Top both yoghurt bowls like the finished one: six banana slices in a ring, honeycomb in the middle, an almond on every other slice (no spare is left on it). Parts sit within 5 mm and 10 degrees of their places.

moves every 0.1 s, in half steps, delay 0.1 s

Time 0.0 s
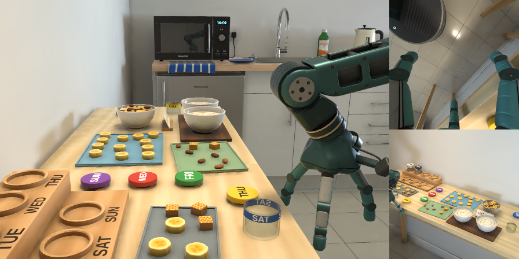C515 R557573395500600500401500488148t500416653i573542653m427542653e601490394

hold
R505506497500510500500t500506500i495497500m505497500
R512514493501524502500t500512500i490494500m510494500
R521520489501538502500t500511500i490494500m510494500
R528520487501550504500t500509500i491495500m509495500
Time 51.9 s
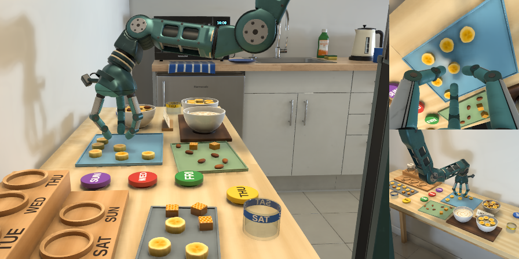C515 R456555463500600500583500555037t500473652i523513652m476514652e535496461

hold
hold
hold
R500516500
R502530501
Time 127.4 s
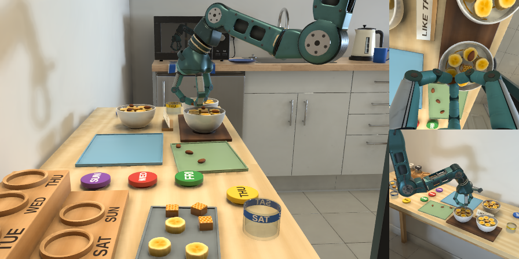C515 R502546499503600506597498475008t500487636i509505636m488507637e571501456

R502518499
R500510500t500502498i497499498m504497497
Rt500501499i499500499m501499499
Rt500499500i501500500m499500500
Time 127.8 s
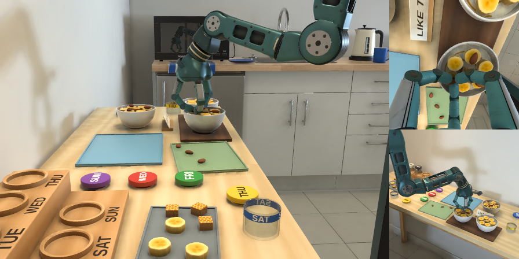C515 R502550499504600506597498474008t500487636i509505636m488507637e572502455

R500500500t500499500i501501500m499501500
Rt500498500i502501500m498501500
Rt500497500i503502500m498501500
Rt500497500m497501500
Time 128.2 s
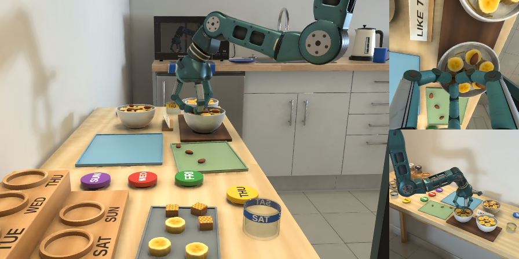C515 R502551499504600506597498474011t500485636i511506637m487507637e572502455

Ri504502500m499501500
R500498500
R500482500
R499468496500498500500t500498500i503501500m498501500
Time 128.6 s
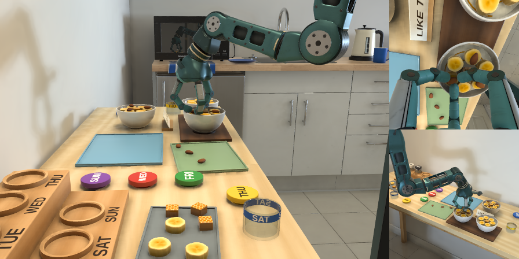C515 R502551499504600506597498474017t500483636i514508636m485509637e572502455

R502466469498478499500t500497500i503502500m497502500
R504478439497456497500t500497500
R507496411497438497500
R507510394494428498500
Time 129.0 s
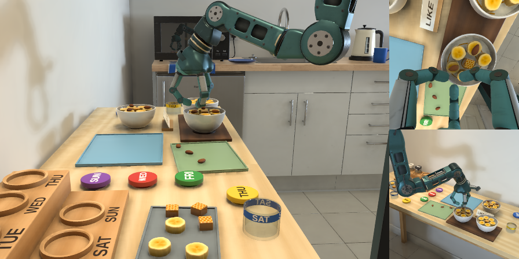C515 R502545493504600506599497489023t500480636i517510636m483510637e573502454

R507520388492424498500
R507526388492422498500
R506534390494422498500
R506538390494422500500
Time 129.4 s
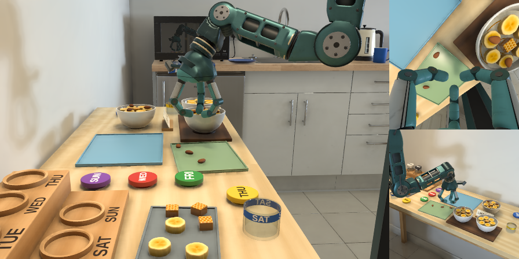C515 R504548471502600504591496541024t500479636i518510637m482510637e578502450

R507538396494426500500
R507536405494432500500
R506534423494444500500
R503528443496458501500
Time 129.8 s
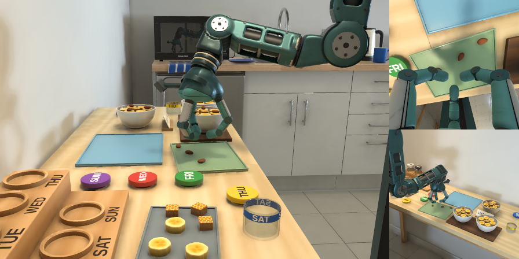C515 R505556449501600502557498582024t500479636i518510637m482510637e579502449

R500516469496476501500
hold
hold
hold
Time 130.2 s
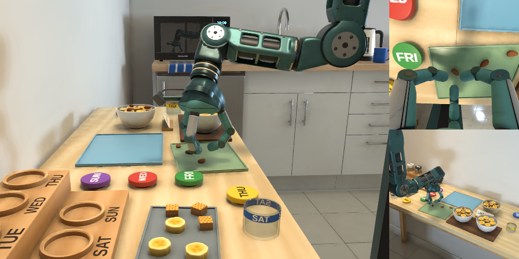C515 R505559441500600500539500592024t500479636i518510637m482510637e578502449

hold
R500516500500502500500
R500532500500504500500
R502534501
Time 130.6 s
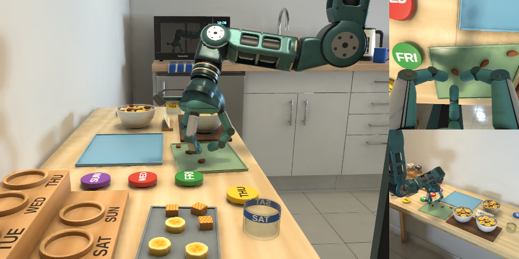C515 R505560441500600500540500592024t500479636i518510637m482510637e578502449

R502526501t500503500i498499500m502499500
R500516500t500503499i497499498m503498498
Rt500503500i498499500m502499500
R498504499t500504500i496498500m504497500
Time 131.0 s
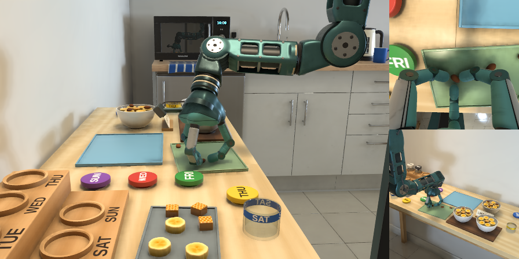C515 R505566442500600500541500591021t500481636i517510636m483510636e578502449

R500504500
Rt500504500i496498500m504498500
Rt500504500i496498500m504497500
R500490500t500504500i496498500m504498500
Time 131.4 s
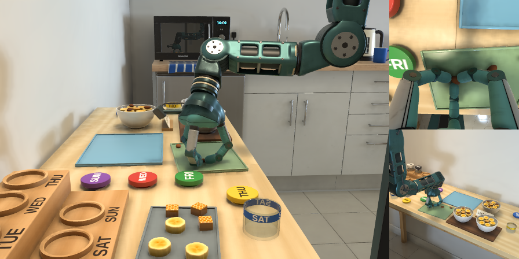C515 R505567441500600500541500591013t500485636i513508636m487507636e578502449

R501476504502502499500t500499500i499499499m501499499
R503456521502514501500t500501499i497498497m503498497
R503442544500526500500t500501498i496498496m504498496
R505438574500538500500
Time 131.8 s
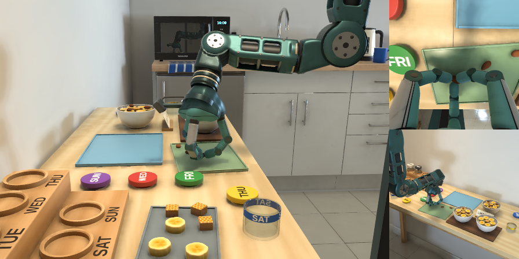C515 R505562443500600501545499590010t500486637i512507636m489506637e579502449

R506440595500544500500t500502498i497498498
R509448608500548500500m503498498
R507456614502548501500
R507464616502548501500
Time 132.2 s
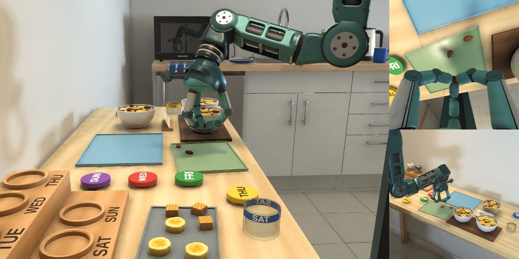C515 R507550461499600500569501572009t500487636i511507636m489506636e580502449

R506468617502548501500
R508474620502548501500
R510478620502548501500
R510482620502548501500
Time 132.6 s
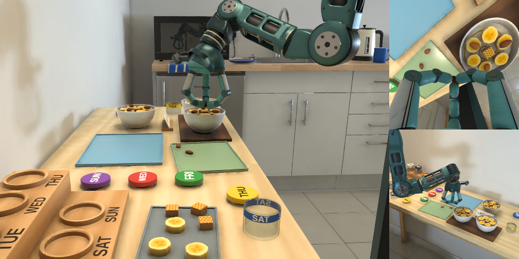C515 R509543485499600500590501545009t500487636i511507636m489506636e575502454

R508486620502548501500
R508492620502548501500
R508496620501546502500
R509502616501544502500
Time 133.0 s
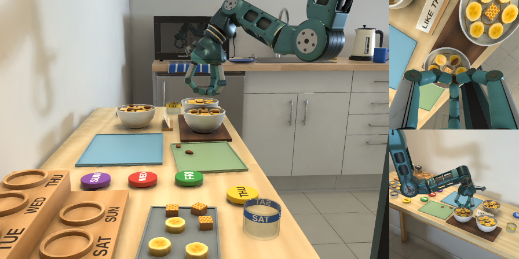C515 R510540511498600501599502511009t500487636i511507636m489506636e570500463

R507508605502542501500
R506514586502534501500
R504518563502526501500
R501512533502514501500
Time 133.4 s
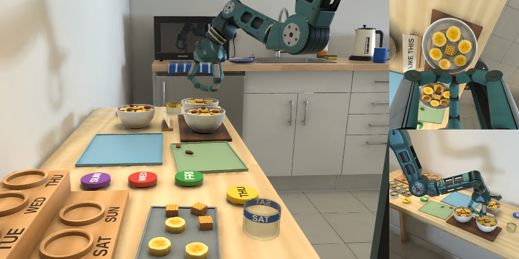C515 R512541533497600501598503482009t500487636i511507636m489506636e566497474

hold
R500500500
R501500498500500500500
R501504498
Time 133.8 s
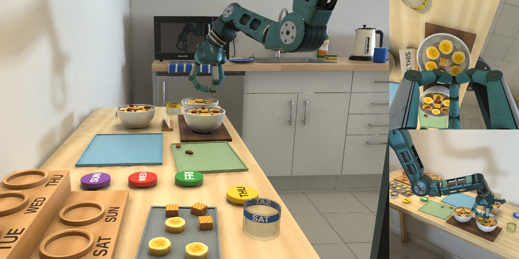C515 R513543537497600502597503475009t500487636i511507636m489506636e565496476

R499516498
R499530498
R499532498
R500528500
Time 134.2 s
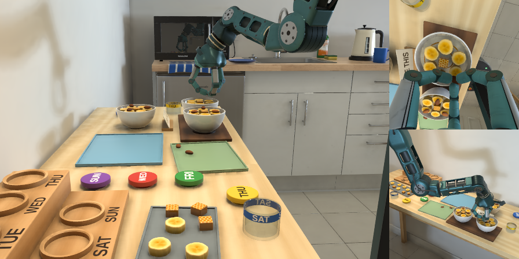C515 R512546537497600501597503475009t500487636i511507636m489506636e565497475

R500518500
R500510500i498498499m502498499
R500504500t500501500i499499500m501499500
Rt500499500i501500500m499500500
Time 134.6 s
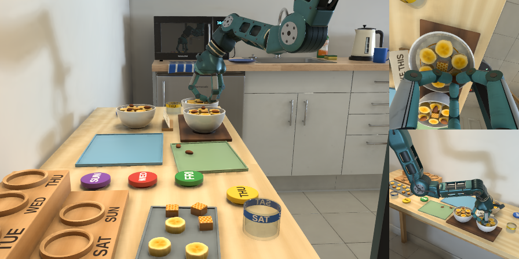C515 R512550537497600502597503475009t500487636i512507636m489506636e565497475

Rt500498500i501501500m499501500
Rt500497500i502501500m498501500
Ri502501500m498501500
Rt500498500i502501500m497501500
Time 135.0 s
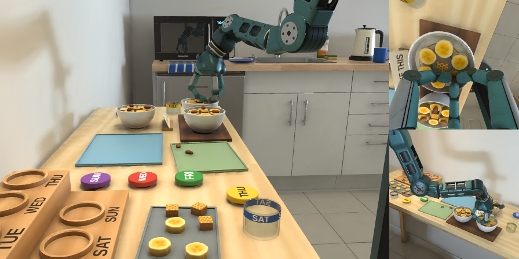C515 R512551537497600502597503475012t500485636i513507636m488507636e565497475

hold
R500496500
R500482500
R499468496500498500500t500497500i503501500m498501500
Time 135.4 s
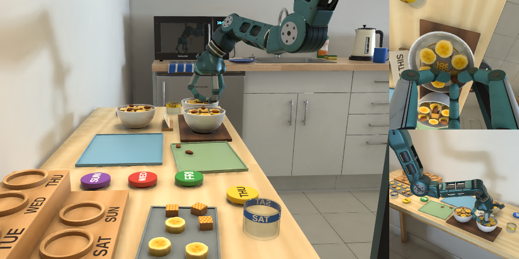C515 R512550537497600502597503475017t500483636i514508636m485508636e565497475

R495464474500484500500t500496500i504502500m497502500
R492470446500466500500
R487480422501450498500
R483486407501440498500
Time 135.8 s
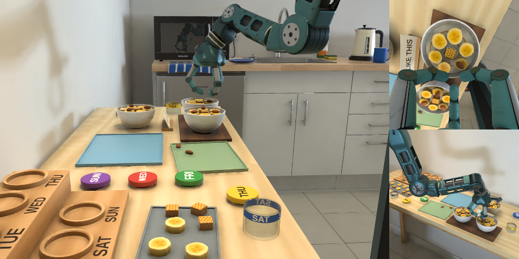C515 R511543530497600502600503491024t500479636i518510636m483510636e566497473

R481492400501434498500
R481496400501432498500
R481502400501432498500
R481506400500430500500
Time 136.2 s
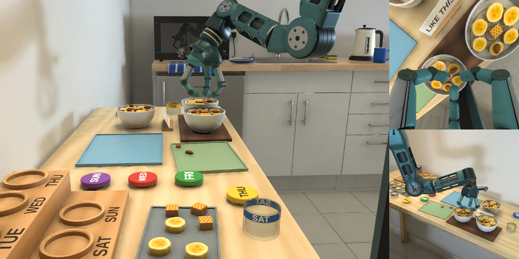C515 R507542509498600502593501537025t500479636i518511636m482510637e567499466

R482510398500428500500
R481512400502428501500
R483518400502426501500
R482522402501426502500
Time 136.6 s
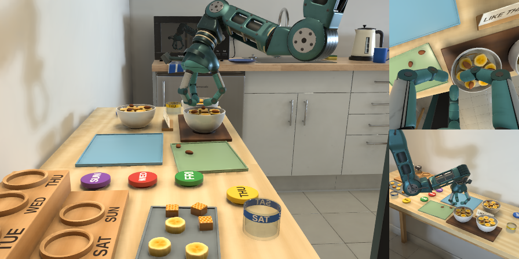C515 R503544488497600503562500579025t500479636i518511636m482510637e567500461

R482528404501426502500
R483532407501426502500
R486538413499430502500
R486544426500438500500
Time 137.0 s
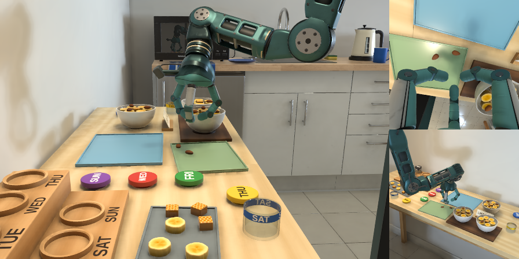C515 R500550468494600503513498599025t500479636i518511636m482510637e565500457

R488546443500450494500
R492542461497464487500
R495526480497480489500
hold
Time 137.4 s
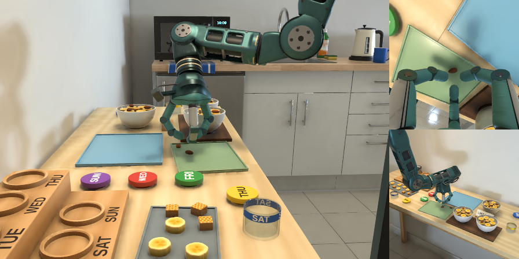C515 R498559457499600500480499598025t500479636i518511636m482510637e559499456

hold
R502500501500500500500
R502500501
R500502500
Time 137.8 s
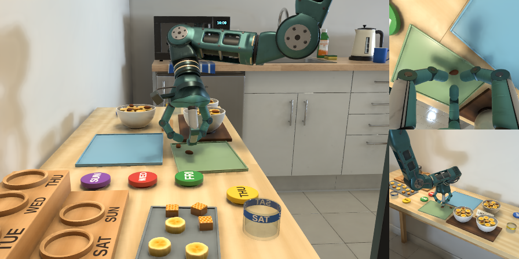C515 R498560457500600500478500598025t500479636i518511636m482510637e557499456

R499514502
R499528502500498500500
R500532500
R500526500t500503500i498499500m502499500
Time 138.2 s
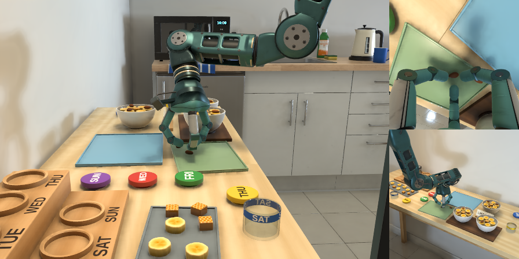C515 R498563457500600500477500597025t500479636i518511636m482510637e557499456

R500516500t500502500i498499499m502499499
Rt500503499i496498498m504498498
R500504500t500504500i497498500m504498500
R500504500i497498501
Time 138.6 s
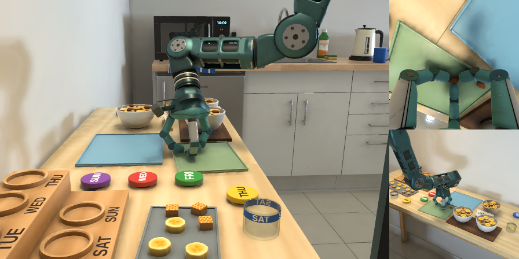C515 R498566457500600500477500597019t500482636i516509635m485509635e556498456

R500504500t500503501i497498501m503498501
R500500500t500504500i496498500m504498500
R500488500t500504500i496498500m504498500
R501474502500504500500t500499500i499500500m501500500
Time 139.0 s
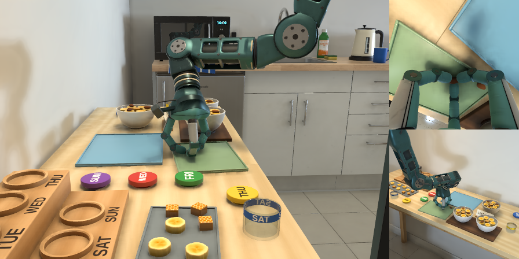C515 R498567457500600500477500597011t500486636i512507636m488507637e556498456

R500456516500522500500t500500499i498499498m503498498
R500442537502544501500t500502497i496498496m504498496
R502434565502564499500i497498497
R502434587502576501500t500504498i496498498m504497497
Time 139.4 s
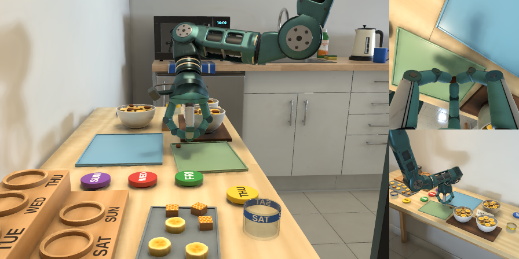C515 R498557462500600501498499600010t500486636i511507636m489506636e559499457

R502442602502580501500
R502454608502580501500
R499464612502580501500
R501470614504582501500
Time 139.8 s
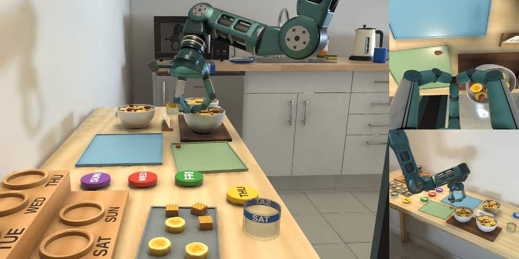C515 R498545483500600501553499585010t500486636i511507636m489506636e562499461

R500476616504580501500
R502480616504580501500
R502486616504580501500
R502494616506580502500
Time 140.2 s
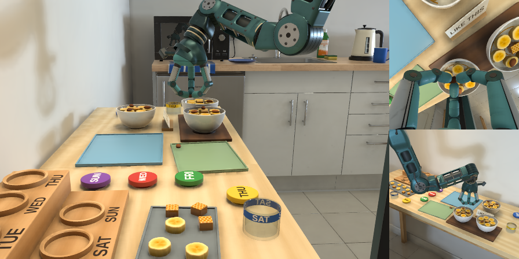C515 R499540508501600502591498541010t500486636i511507636m489506636e561498468

R501502612506576502500
R500508603505570503500
R501514583503558503500
R501518560504544501500
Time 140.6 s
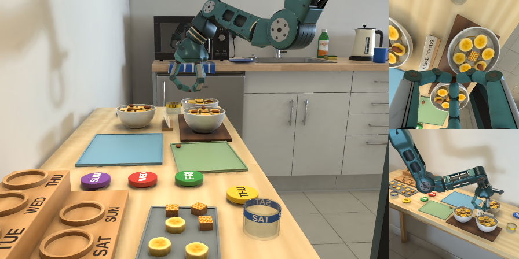C515 R499541530501600504599500489010t500486636i511507636m489506636e558495476

R500514533504524501500
hold
hold
hold
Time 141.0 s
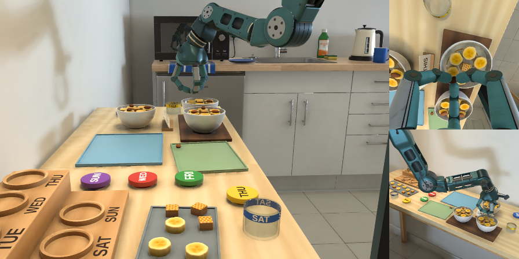C515 R499543537501600505597501474010t500486636i511507636m489506636e557494478

hold
R501516498497502497500
R501532498493502494500
R501534498
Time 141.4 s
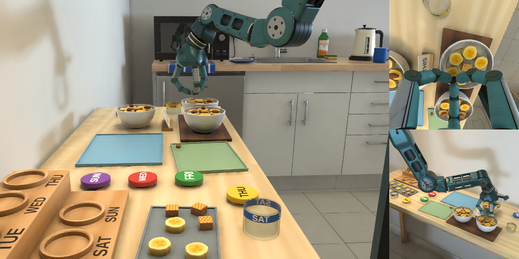C515 R499545536502600503596499473010t500486636i511507636m489506636e557494478

R498526499i497497498m504496498
R500518500i497497498m504496498
R500510500t500503498i498498498m503497498
Rt500501499i499499499m501499499
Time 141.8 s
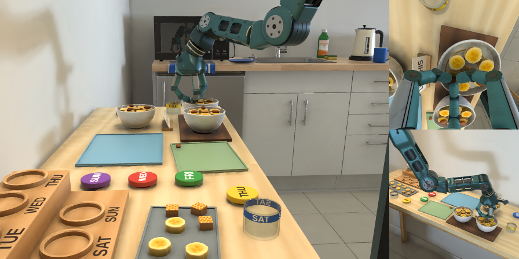C515 R499550536503600502596497473009t500486636i511507636m489506637e556493479

Rt500499500i501500500m499500500
Rt500498500i501501500m498501500
Rt500498500i502501500
Rt500497500i503502500m497502500
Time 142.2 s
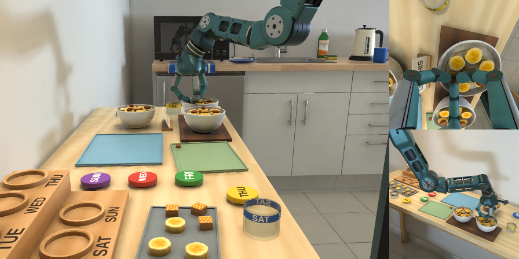C515 R499551536503600502596498473012t500485636i512507636m488507637e556493479

Rt500498500
Rt500499500
R501498498
R501482498
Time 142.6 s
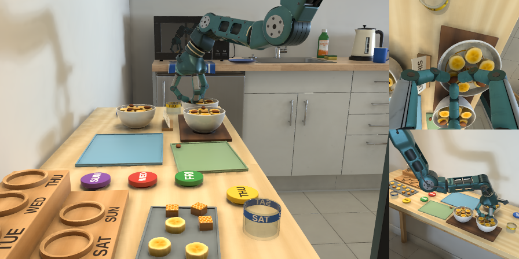C515 R499551536503600502596497473017t500482637i515508636m486508637e556493479

R499466496t500498500i502501500m497501500
R495460472500498500500t500497500i503502500m497502500
R493464440498494501500
R491472411498490501500
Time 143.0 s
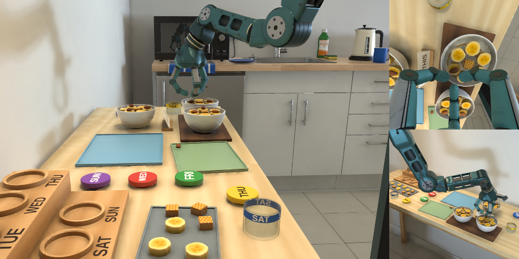C515 R499544532503600502597498475022t500480637i517510636m483510637e557494478

R489480392500488500500
R488490383500488500500
R486500380498488501500
R488510383496488501500
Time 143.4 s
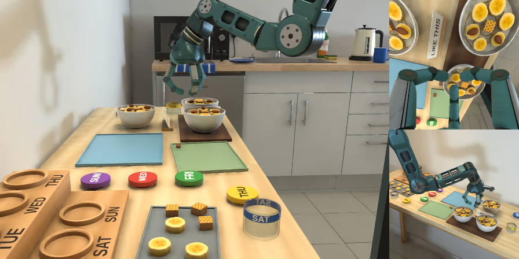C515 R496541510502600502598499483024t500480637i518510637m483510637e561498466

R489518385498488501500
R487528387498488501500
R487540391498490501500
R488552404498490501500
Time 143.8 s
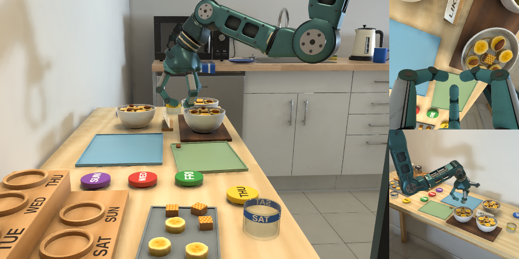C515 R493545486501600501600499491024t500479637i518510637m482510637e568501456

R491560417498490501500
R495558441498492501500
R498550462499494502500
R499532481499496502500
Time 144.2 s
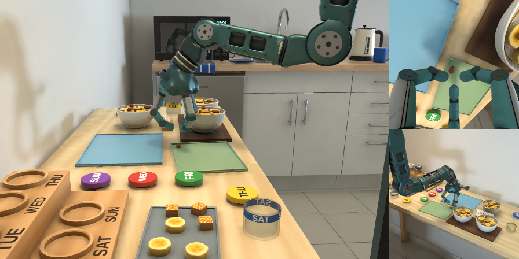C515 R492557470501600500600499498024t500479637i518510637m482510637e572502452

hold
hold
hold
R499514502
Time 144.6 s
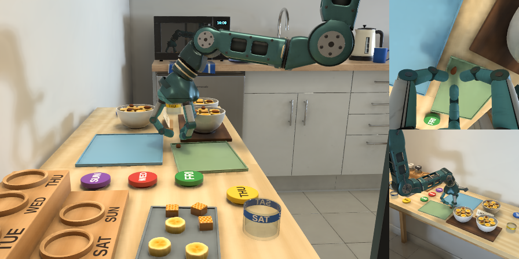C515 R492559469500600500600500499024t500479637i518510637m482510637e573502451

R499530502
R500532500
R500526500t500503500i498499500m502499500
R500516500t500503499i497499499m503498498
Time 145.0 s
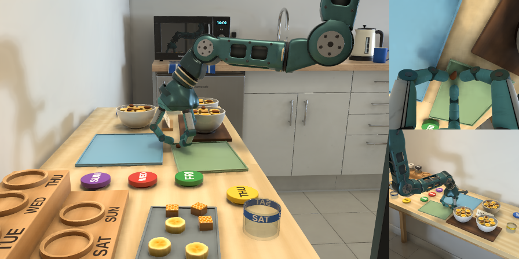C515 R491565469500600500600500499024t500480637i518510637m482510637e573502451

R500508500t500503500i498499500m502499500
R500504500t500505500i496498500m504497500
R500504500i496498500
Ri496498500m504497500
